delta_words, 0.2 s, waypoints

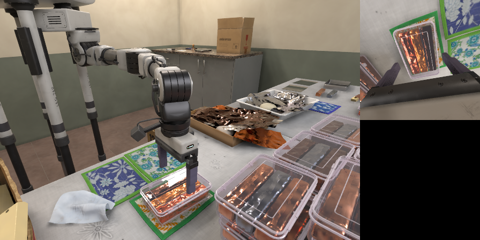R -17 328 412, -1 100 -1, -58 0 81, 110. Camera 1155, -1 40 92, 100 2 0

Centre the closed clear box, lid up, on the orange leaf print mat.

R up 35 tipaway 0
